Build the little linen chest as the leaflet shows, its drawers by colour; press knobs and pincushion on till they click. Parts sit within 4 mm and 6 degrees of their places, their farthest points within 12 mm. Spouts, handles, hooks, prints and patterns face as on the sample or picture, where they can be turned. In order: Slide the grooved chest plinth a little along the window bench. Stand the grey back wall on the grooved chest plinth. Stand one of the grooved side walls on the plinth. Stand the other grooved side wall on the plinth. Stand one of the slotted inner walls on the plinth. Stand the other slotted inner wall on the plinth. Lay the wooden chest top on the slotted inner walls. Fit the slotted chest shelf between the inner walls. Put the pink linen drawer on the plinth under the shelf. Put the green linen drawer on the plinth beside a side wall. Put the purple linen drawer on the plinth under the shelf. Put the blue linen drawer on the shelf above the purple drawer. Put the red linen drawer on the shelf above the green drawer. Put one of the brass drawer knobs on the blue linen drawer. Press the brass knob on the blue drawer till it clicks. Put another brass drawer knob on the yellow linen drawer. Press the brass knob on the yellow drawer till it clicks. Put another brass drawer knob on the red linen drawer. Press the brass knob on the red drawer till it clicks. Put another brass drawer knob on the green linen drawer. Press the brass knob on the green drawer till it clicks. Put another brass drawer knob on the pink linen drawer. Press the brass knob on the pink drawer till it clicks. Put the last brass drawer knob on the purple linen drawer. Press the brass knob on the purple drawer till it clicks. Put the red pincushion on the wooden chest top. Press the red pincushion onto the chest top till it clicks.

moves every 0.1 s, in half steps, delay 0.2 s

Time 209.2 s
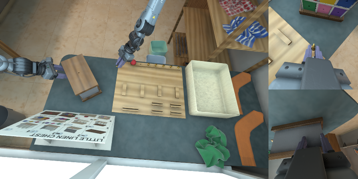C567 R408676351553579532449500586050e332573370 L476678370452584473450500587014e545559418

L387486518497498506500
L393490509497498506500
L398494503497498503500
L422498492499498501500
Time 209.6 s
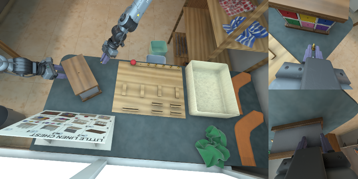C567 R408676351553579532449500586050e332573370 L455676373450582471449500586014e537565420

L446502485
L468504484
L478504488
R500500500 L489504495
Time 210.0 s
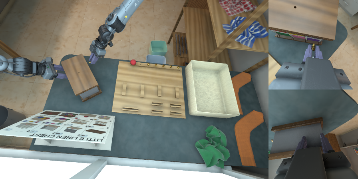C567 R408676351553579532449500586050e332573370 L441676370450581470448500586014e529571418

L496502496
L499500499
hold
L500500500
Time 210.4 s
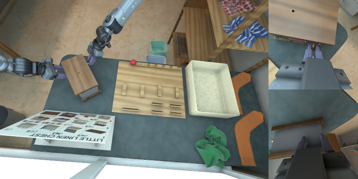C567 R408676351553579532449500586050e332573370 L440676370450581470448500586014e528572417

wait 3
L497498494499500501500
L493498490499502501500
L491498492
L493498496
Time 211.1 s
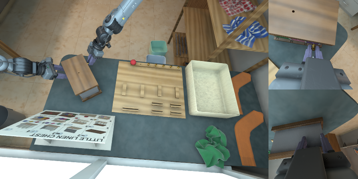C567 R408676351553579532449500586050e332573370 L439676369449581470449500586014e527572417

L494498497
L494500497
L493500496
L493500496
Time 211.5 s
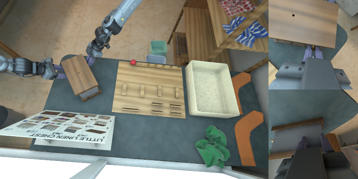C567 R408676351553579532449500586050e332573370 L438676368449581470449500586014e527573416

L496500496496500504500
L497498497493500510500
L499500499492500514500
L497498497489500520500e503498500
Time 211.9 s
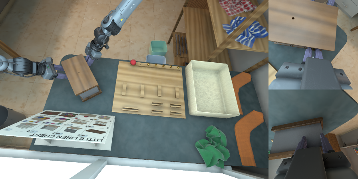C567 R408676351553579532449500586050e332573370 L436675367447579468449500586014e526573416

L496496499484498526500
L494494497484500526500
L494496497492500514500
L496498496499500501500
